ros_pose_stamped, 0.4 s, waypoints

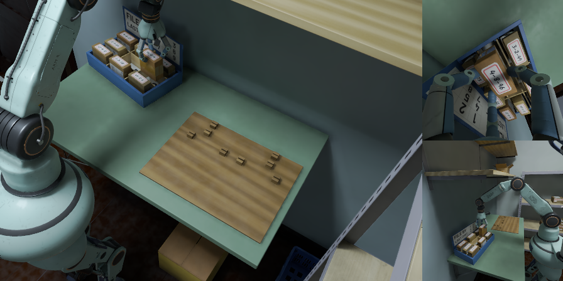R 566 38 164, 0 0 -100, -33 94 0, 52, tips 0 -33 146, 32 18 147, -28 15 146. Base. Camera -302 -671 1047, 57 28 -78, 53 -85 8
pose: {position: {x: 0.5659, y: 0.0384, z: 0.1639}, orientation: {x: 0.168, y: -0.986, z: -0.001, w: 0.000}}
gripper: {position: 0.0519}
thumb: {thumb_x: 0.0000, thumb_y: -0.0331, thumb_z: 0.1458}
index: {index_x: 0.0324, index_y: 0.0180, index_z: 0.1467}
middle: {middle_x: -0.0278, middle_y: 0.0151, middle_z: 0.1458}
base: {forward: 0.0000, left: 0.0000, turn_left: 0.000}

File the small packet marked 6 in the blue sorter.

pose: {position: {x: 0.5659, y: 0.0390, z: 0.1175}, orientation: {x: 0.168, y: -0.986, z: -0.001, w: 0.001}}
gripper: {position: 0.0371}
thumb: {thumb_x: 0.0000, thumb_y: -0.0286, thumb_z: 0.1440}
index: {index_x: 0.0204, index_y: 0.0115, index_z: 0.1434}
middle: {middle_x: -0.0208, middle_y: 0.0122, middle_z: 0.1439}
base: {forward: 0.0000, left: -0.0001, turn_left: 0.000}
